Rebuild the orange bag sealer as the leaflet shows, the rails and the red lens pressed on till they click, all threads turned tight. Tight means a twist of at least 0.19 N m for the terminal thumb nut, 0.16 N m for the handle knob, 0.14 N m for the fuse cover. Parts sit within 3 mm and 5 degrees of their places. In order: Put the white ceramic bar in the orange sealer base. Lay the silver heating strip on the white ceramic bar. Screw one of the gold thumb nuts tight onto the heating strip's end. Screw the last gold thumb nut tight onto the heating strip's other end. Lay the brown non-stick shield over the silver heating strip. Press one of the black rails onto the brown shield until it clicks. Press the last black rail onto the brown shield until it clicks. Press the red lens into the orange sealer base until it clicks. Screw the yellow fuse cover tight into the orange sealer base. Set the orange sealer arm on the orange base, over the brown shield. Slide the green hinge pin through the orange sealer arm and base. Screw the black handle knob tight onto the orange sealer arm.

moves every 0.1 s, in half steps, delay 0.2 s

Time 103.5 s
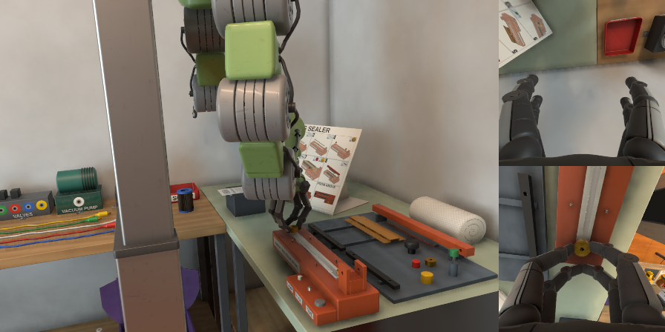C513 R522599515500600500409500458017t516484646i518517646m482505641r482496641e507546439 L465535661498597526401501486126t518574647i518426647m482426647r482574647e473507575

R504498501500540500500
R502496507503540499500
R504496508503540499500
R503496510500538500500
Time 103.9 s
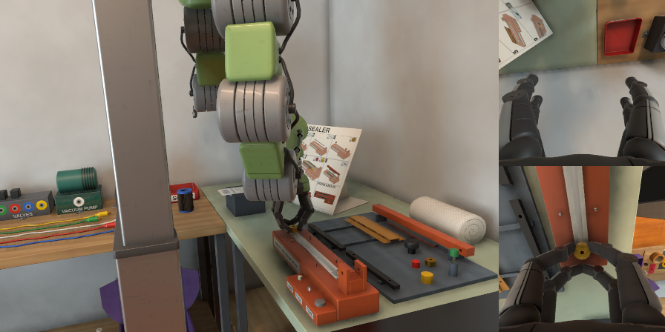C513 R524600514500600499401500485014t518486645i518515646m482505641r482496641e507546440 L466534661498597526401501486126t518574647i518426647m482426647r482574647e473507575

R502494511502530501500
R504492514503514499500t499524485i500464472m500464473r500535474
R504496508t499520488i500465473
Rt499487508i500509505m500507505r500492506
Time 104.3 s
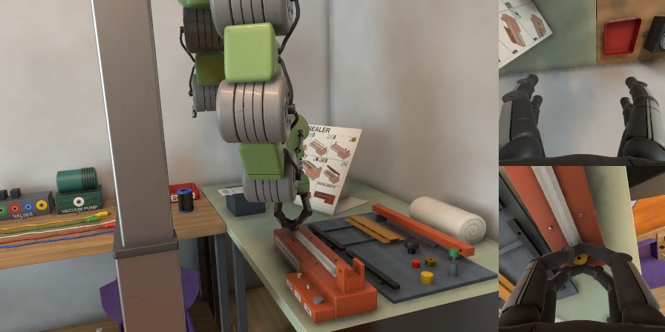C513 R524600514499600499400499508000t519498639i518504641m482505641r482496641e508547440 L465534661498597526401501486126t518574647i518426647m482426647r482574647e473507575

Rt499490506i500499501m500501502r500499502
Rt499489505i500501501m500502501r500498501
Rt499487504i500507501m500506501r500494501
Rt499483505i500514502m500513502r500487502
